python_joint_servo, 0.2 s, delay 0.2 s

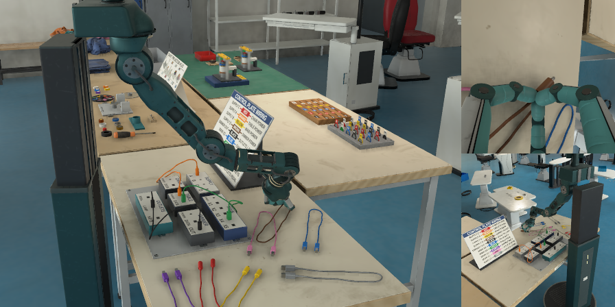R joints -3 33 49 31 -101 -4, 562 157 847, 35 51 -79, 94 -16 31, 1, tips 0 -11 137, 4 3 134, -10 6 136. Torso joints 758. Base. Camera 267 -1580 1744, 5 93 -37, 100 -6 0
arm.servo_j([-0.061, 0.574, 0.849, 0.545, -1.754, -0.062])
arm.gripper.move(0.001)
arm.move_thumb(0.000, -0.011, 0.137)
arm.move_index(0.004, 0.003, 0.134)
arm.move_middle(-0.010, 0.006, 0.136)
torso.move(0.758)
base.move(0.000, 0.000, 0.000)

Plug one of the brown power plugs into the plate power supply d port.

arm.servo_j([-0.059, 0.555, 0.930, 0.554, -1.809, -0.031])
arm.gripper.move(0.000)
arm.move_thumb(0.000, -0.004, 0.132)
arm.move_index(0.000, 0.001, 0.132)
arm.move_middle(-0.004, 0.002, 0.132)
